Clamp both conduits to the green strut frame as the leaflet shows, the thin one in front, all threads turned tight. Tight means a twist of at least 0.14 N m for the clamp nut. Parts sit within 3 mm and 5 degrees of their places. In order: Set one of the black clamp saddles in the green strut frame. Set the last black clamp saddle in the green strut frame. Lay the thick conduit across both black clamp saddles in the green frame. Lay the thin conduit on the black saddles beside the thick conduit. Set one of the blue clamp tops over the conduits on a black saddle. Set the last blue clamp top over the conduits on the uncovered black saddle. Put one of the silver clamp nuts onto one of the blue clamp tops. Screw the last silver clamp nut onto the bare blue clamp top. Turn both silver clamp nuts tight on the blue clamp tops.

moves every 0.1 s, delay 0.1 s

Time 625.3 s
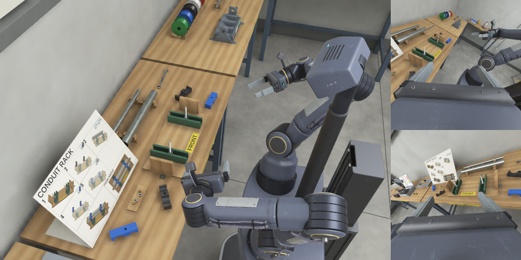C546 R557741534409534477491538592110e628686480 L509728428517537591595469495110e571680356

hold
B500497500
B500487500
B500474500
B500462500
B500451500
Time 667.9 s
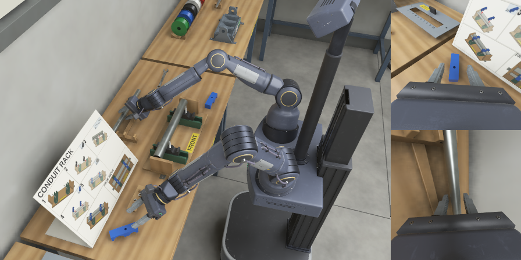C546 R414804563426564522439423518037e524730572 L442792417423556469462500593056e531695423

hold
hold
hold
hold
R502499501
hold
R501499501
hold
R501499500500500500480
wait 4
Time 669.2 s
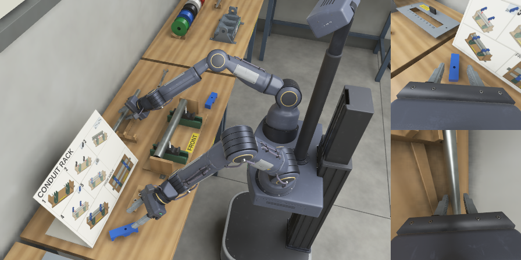C546 R414804563426564522439423518037e524730573 L442792417423556469462500593056e531695423

hold
R501496501
R502484501
R505470500500500500492
R517461495
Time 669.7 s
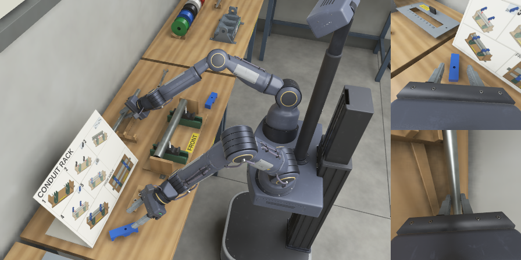C546 R414802564427564522438423518023e524729573 L442792417423556469462500593056e531695423

R530460490
R540461487
R545464486
R547469485
R547472484
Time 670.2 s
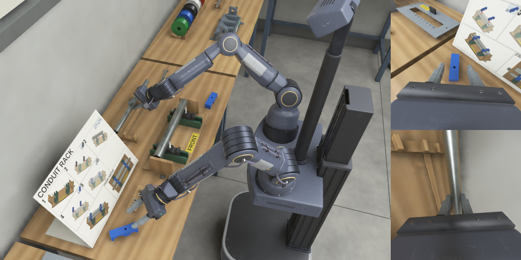C546 R429783558426564522439423518023e536710575 L442792417423556469462500593056e531695423

R549476482
R551480481
R553484478500500501500
R553488477
R553493476
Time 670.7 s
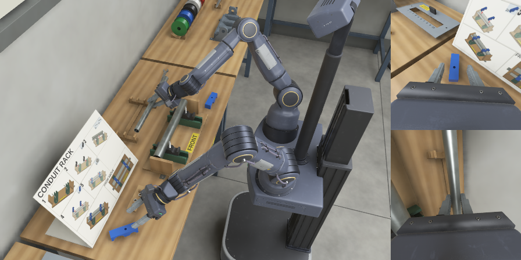C546 R453771549426564522439423518023e551694575 L442792417423556469462500593056e531695423

R554497475
R553499475
R551500475
R548502475
R542504477e504496492
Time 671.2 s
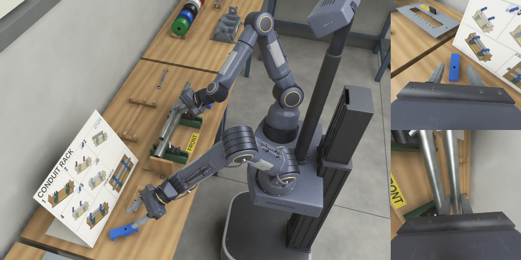C546 R480770535426563522439423518023e562685571 L442792417423556469462500593056e531695423

R527507482
R512511487
R493513493
R481512500
R480510503
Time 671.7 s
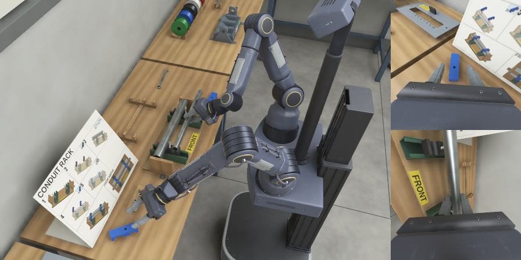C546 R490774527426563522439423518023e560686567 L442792417423556469462500593056e531695423

R487506503
R495502501
R499500501
hold
hold
R504508500 L496508497
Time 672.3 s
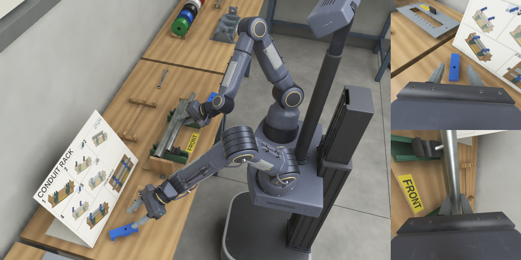C546 R483778527426564522439423518023e555689566 L442792417423556469462500593056e531695423

R505517499 L492517494
R504522499 L489524493
R503522499 L489524494
R502519500 L491521495
R501515501 L493516497
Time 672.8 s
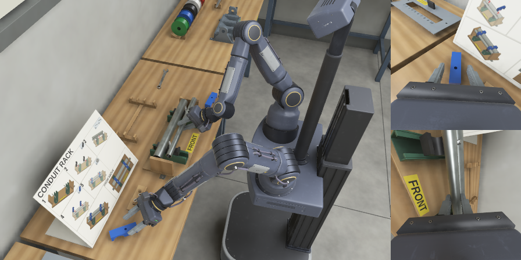C546 R484786527426564522439423518023e549692564 L437801414423556469462500593056e524702420

R502512501 L495512498
R502509501 L497508499
R501505500 L499503500
hold
hold
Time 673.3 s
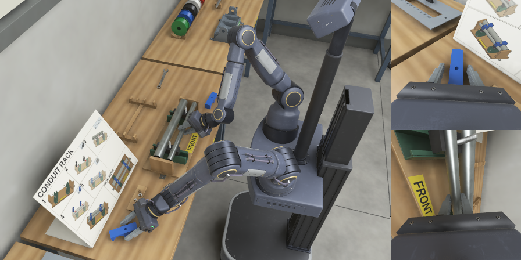C546 R484792527426563523439423518023e545695562 L434807413423556469462500593056e519707419

hold
R500501501500499500514 L501499500500500500470
hold
hold
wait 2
R501499501
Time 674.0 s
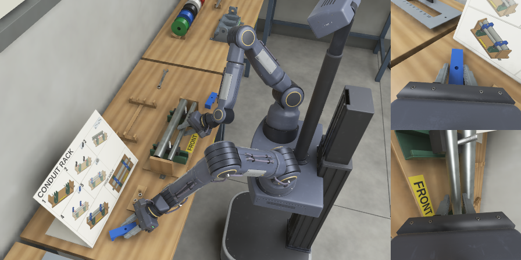C546 R484792527426563522439423518037e545696562 L434807413423556469462500593030e519708419

R504497500 L501496501
R511489499 L502484502500500501495
R521481498499500499500 L504470505
R531479505499500498500 L510460514500502500500
R537485516498501496500 L517459526500505499500
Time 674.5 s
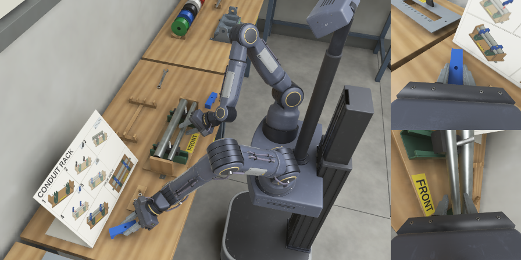C546 R488789526426564522439423518037e549692563 L435802414423556469462500593030e522703420

R540493528497501491500 L521460535500509499500
R541499536495502486500 L524463540500512499500
R538502541494502483500 L526468542500513499500
R535503544493502482500 L528471545500514499500
R530503545494502482500 L529476546500514499500
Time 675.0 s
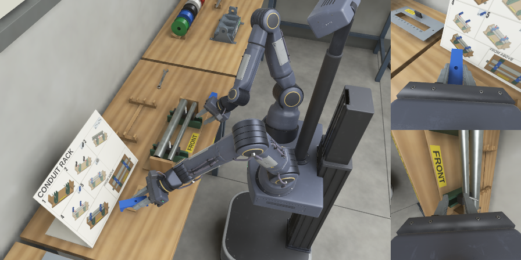C546 R508785540439577518426437524037e571683576 L446782431420557482478500597030e540688424

R527503548494502482500 L530481548500515499500
R522502549494502482500 L531489549500515500500
R518503550494502482500 L531495550501514500500
R513506550494502482500 L532498551501514500500
R510508551494502482500 L532499551500514501500
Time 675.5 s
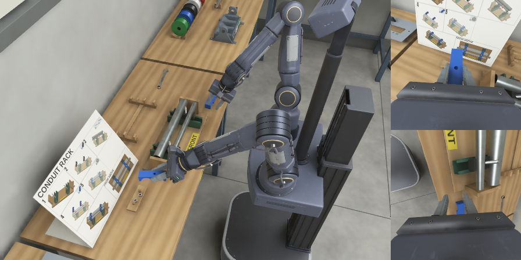C546 R521787564467594510412465533037e594680584 L462774455418558502503500600030e553682426

R505510550495501482500 L532499550500514502500
R501511547495501483500 L531499548500513501500
R499511542497501487500 L528499542500510501500
R497509535498501491500 L524500535500507501500
R497506524 L517500524
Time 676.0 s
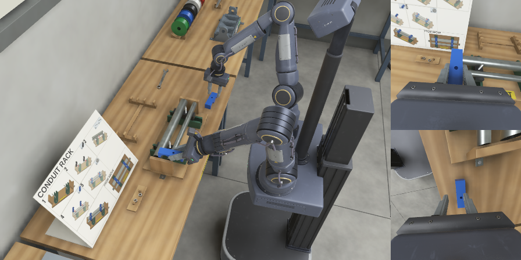C546 R523792590496600500408496538037e587685592 L478774480420556521525501597030e555681428

R498504515 L510499514
R500501507 L505499506
R501500502 L502499502501501500500
hold
L501499499
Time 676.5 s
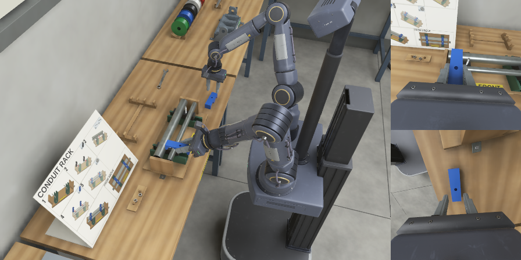C546 R522794597499600500408500539037e584688595 L483774487421556524529500596030e553681430

hold
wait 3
R500499499
R500499498
hold
hold
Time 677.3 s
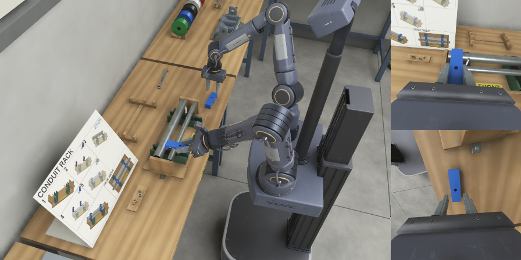C546 R522794597499600500408499539037e584688595 L483774487421556524529500596030e553681430

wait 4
R500511499500500499519 L494501508
R500522498 L486501518
R500528498 L480502525
R500524499 L480501525
R501518499 L483501521500499500500
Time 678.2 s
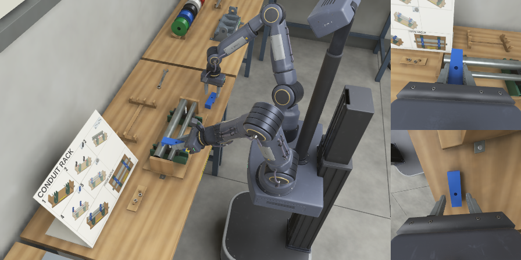C546 R521802596501600500408501539055e579691597 L478775494421556524529500596030e546682433

R501512499 L487502517
R501506500 L492503511
L495504507
L498505502
R501499499 L500505500
